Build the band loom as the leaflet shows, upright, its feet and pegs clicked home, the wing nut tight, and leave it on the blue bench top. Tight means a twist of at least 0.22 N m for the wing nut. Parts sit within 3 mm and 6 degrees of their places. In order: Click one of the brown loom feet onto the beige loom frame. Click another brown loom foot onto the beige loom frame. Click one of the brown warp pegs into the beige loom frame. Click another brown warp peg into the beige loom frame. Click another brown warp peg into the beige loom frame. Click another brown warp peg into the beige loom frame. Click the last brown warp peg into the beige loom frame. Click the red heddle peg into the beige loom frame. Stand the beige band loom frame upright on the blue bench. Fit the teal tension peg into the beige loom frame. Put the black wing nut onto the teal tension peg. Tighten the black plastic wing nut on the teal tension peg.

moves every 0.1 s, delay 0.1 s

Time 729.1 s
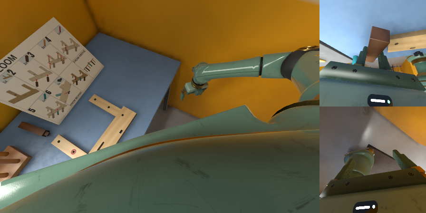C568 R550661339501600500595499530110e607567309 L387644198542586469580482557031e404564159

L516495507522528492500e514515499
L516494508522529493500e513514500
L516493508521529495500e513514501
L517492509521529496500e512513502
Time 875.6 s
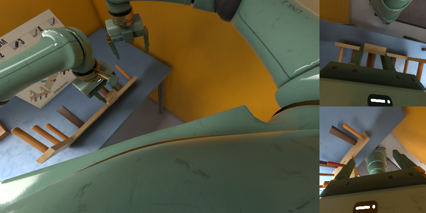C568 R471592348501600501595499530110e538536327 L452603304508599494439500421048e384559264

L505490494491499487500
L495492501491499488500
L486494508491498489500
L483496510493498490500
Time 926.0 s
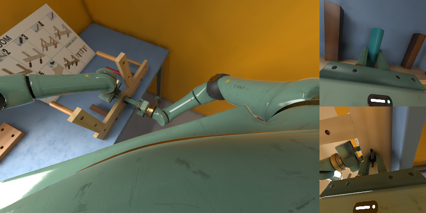C568 R457642323410499544503599510020e560591306 L440647330481595524541485590026e405558278

R502501500496500502500
R502501500477500511500
R501500500457500520500
R501500499447500525500
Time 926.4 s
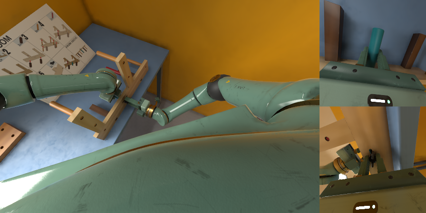C568 R457642323410498543493599488020e560592306 L440647330481595524541485590026e405558278

R501500499445500526500
R501500499444500527500e491504495
R501500500444500527500
R501500500445501526500
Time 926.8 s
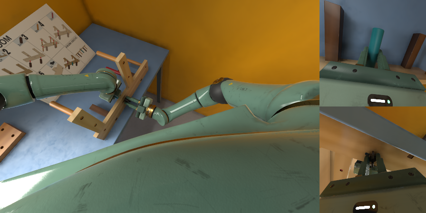C568 R457642323410499543462551423020e563594304 L440647330481595524541486590026e405558278

R501500500445501526500
R501500499445500526500
R501500500445500526500
R501500500444500526500e489502497
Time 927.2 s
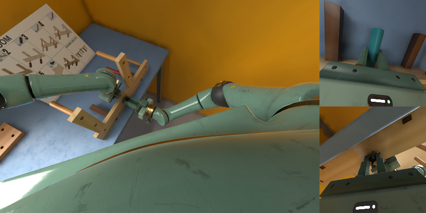C568 R457643323410499543462455419020e565596301 L440647330481595524541485590026e405558278

R501500499444501526500
R501500499445501526500
R501500499448500525500
R501500500467500516500
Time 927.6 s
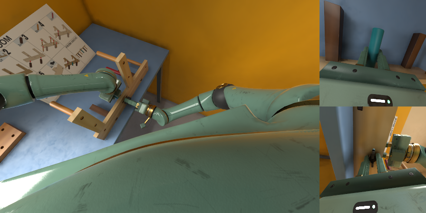C568 R457643323410499544487405471020e566597300 L440647330481595524542486590026e405558278

R501500500488500506534
R501500500498500501500
hold
hold
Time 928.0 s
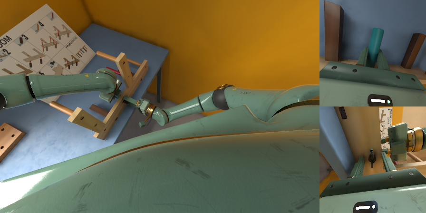C568 R457643323410499543497400491054e566597299 L440648330481595524541485590026e405558278

R502501499504500499500
R502501499523500490500e485498504
R502501499543500480500
R501501500554500475500
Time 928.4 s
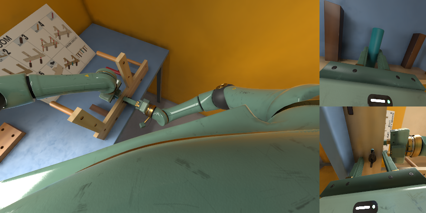C568 R457642323410498543483410460054e565596300 L440647330481595524541485590026e405558278

R501501499556500474500
R502501499556500474500
R502500499555500474500
R502500500555500474500e484495505
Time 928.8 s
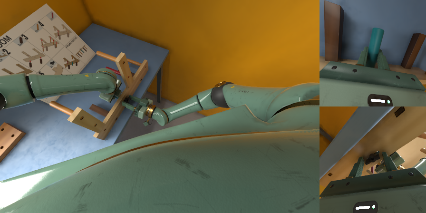C568 R457642323410498543458478412054e564595301 L440647330481595524541485590026e405558278

R502501499555500474500
R501501500556500474500
R501501499556500474500
R502501499556500474500e483495506
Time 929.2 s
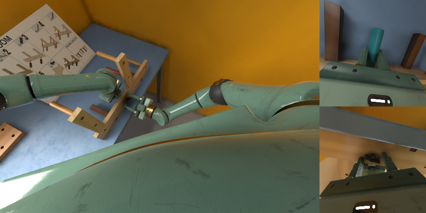C568 R457643323410498543465562430054e562594303 L440648330481595524541485590026e405558278

R502501499555500474500
R502501499555500474500
R501500500552500476460
R501500499533499484460
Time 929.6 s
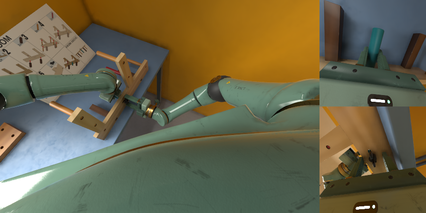C568 R457643323410498544493599490054e561592305 L440647330481595524541485590026e405558278

R502500499512500494460
R502501499502500499480
R502501500496500502500
R502501500477500511500
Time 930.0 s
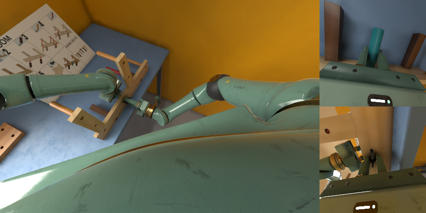C568 R457642323410498543502600508020e560592306 L440647330481595524541485590026e405558278

R502500499457500520500
R502500499447500525500e493504495
R502500499445500526500
R502500499444500527500
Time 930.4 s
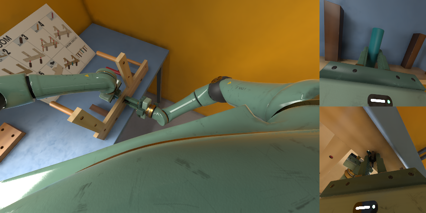C568 R457643323410499543475584451020e561593305 L440648330481595524541485590026e405558278

R501500499444501527500
R501500499445501526500
R501500499445500526500e491503497
R501500500445500526500
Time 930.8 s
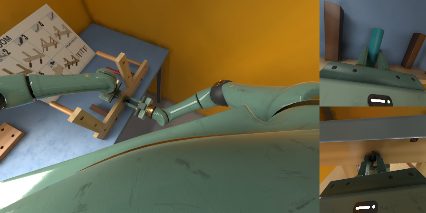C568 R457642323410499543457498410020e564595302 L440647330481595524542486590026e405558278

R501500500444500526500
R501500499444500527500
R501500499444501526500
R501500499445500526500e489502497
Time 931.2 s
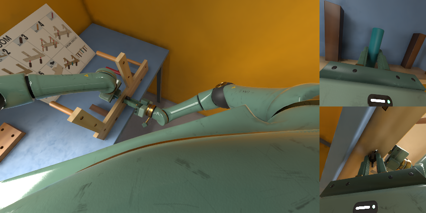C568 R457642323410499543475420445020e565597300 L440647330481595524542486590026e405558278

R501500500449500525500
R501500499467500516500
R501500499487500506534
hold
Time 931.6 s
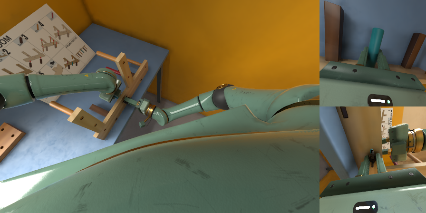C568 R457642323410499543497400491022e566597299 L440647330481595524542486590026e405558278

hold
hold
hold
hold
R502501500523500490500
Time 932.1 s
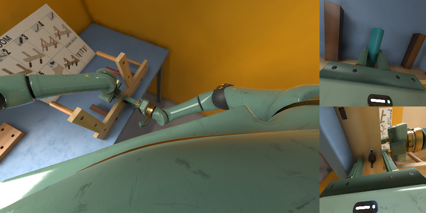C568 R457642323410499543497400491054e566597299 L440647330481595524541485590026e405558278

R502501500545500479500
R502501499555500474500e485497504
R502501499556500474500
R502500499556500474500
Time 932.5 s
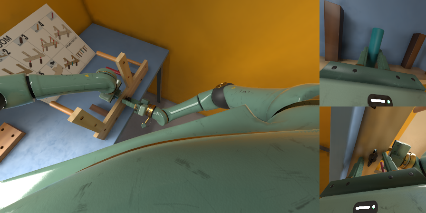C568 R457643323410499543467438429054e565596301 L440648330481595524541485590026e405558278

R501501499555500474500
R502501499555500474500e483496505
R502501499556500474500
R501500500556499474500
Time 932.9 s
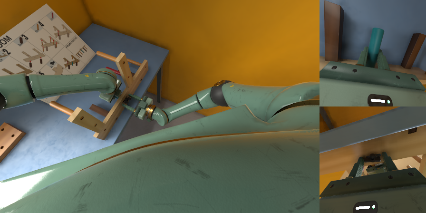C568 R457643323410499544457522412054e563595303 L440648330481595524541485590026e405558278

R501501500555499474500
R502501499555500474500
R502501499556500475500
R502501499556499474500e481494506
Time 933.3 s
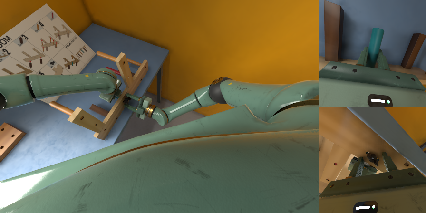C568 R457643323410498543480590461054e561593304 L440648330481595524541485590026e405558278

R502500500552500476460
R501500500533500485460
R501501499512500494460
R502501499502500499480
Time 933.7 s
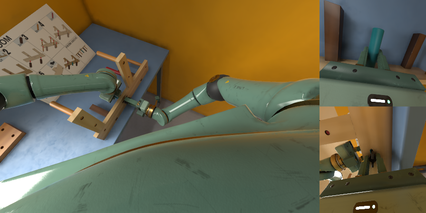C568 R457643323410498543502599510020e560592306 L440648330481595524541485590026e405558278

R502501499496500502500
R501500499477500510500
R501500499456500520500
R501500499446500525500
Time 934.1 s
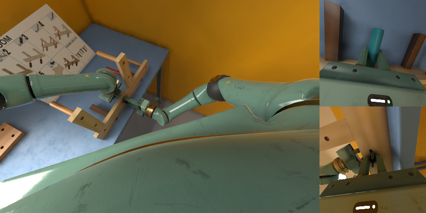C568 R457643323410499543488597478020e561593305 L440648330481595524541486590026e405558278

R501501499445500526500
R501500500445500526500e491504496
R501500500445500526500
R501500500445500526500
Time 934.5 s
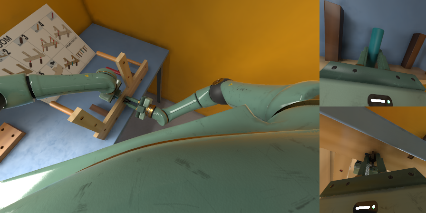C568 R457643323410499543462551423020e563594303 L440647330481595524541485590026e405558278

R501500499444500526500
R501500499444501526500
R501500499445501526500e489503496
R501500500445500527500
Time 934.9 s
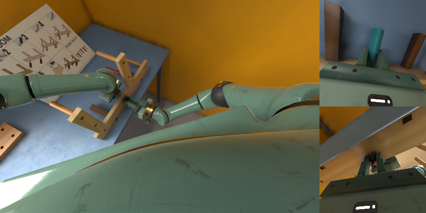C568 R457643323410499543460465416020e565596301 L440647330481595524542486590026e405558278

R501500500444500527500
R501500500444500526500
R501500499449500524500
R501500499467500516500
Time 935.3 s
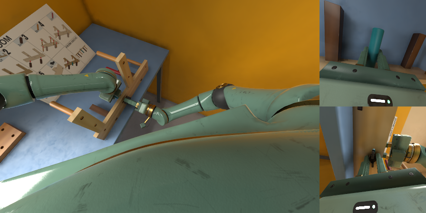C568 R457643323410499543488405471020e565597300 L440647330481595524541485590026e405558278

R501500500487500506534
R501500500498500501500
hold
hold
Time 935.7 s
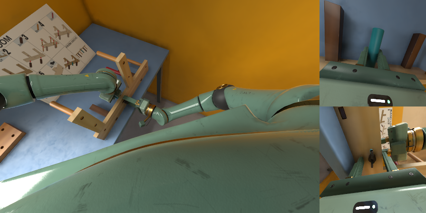C568 R457643323410499543497400491054e566597299 L440648330481595524541485590026e405558278

R502501499504500498500
R502501499523500490500
R502501499543500480500e485497505
R501500500554500475500
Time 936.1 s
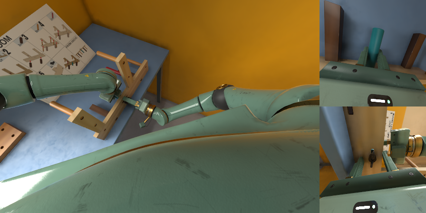C568 R457643323410499543482410460054e565597300 L440648330481595524541485590026e405558278

R501500500556500474500
R502501499556500474500
R502501499555500474500
R502501499555500475500
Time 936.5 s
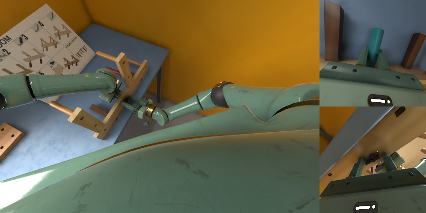C568 R457643323410499543459467415054e564596301 L440647330481595524541485590026e405558278

R501501499556500475500e483496505
R501501499556500474500
R501500500555500474500
R502500499555500474500
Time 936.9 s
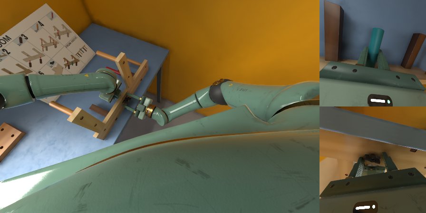C568 R457642323410498543465562430054e562594303 L440647330481595524541485590026e405558278

R502500500556500474500
R502501499556500474500e482493505
R502501500552500475460
R501501500533500484460
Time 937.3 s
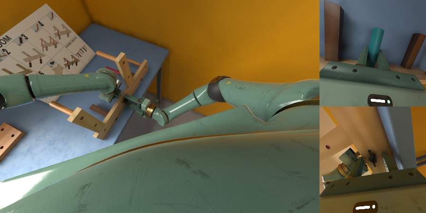C568 R457642323410498543498600499036e560592306 L440647330481595524541485590026e405558278

R501501499512500494464
hold
R502501499496500502500
R502501499477500511500
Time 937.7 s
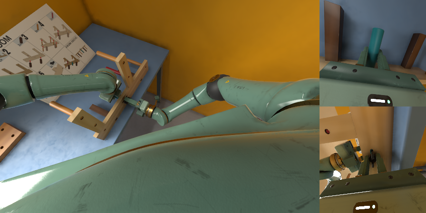C568 R457642323410498544502600508020e560592306 L440647330481595524541485590026e405558278

R501500499457500520500
R501500499446500525500
R501500499445500526500
R501500499445500527500e491503495
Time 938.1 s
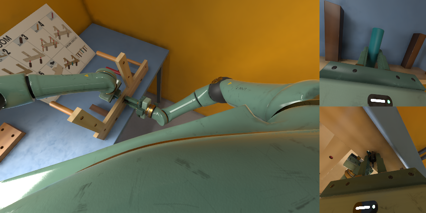C568 R457642323410499543471577442020e562594304 L440647330481595524541486590026e405558278

R501500499445500527500
R501500499445500527500
R501500499445500526500
R501500499445500526500
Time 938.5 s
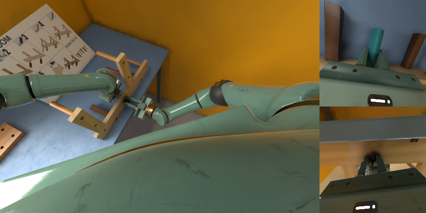C568 R457643323410499543457498410020e564595302 L440647330481595524542486590026e405558278

R501500500444500527500
R501500500444500527500e489502497
R501500500445500526500
R501500500445500526500
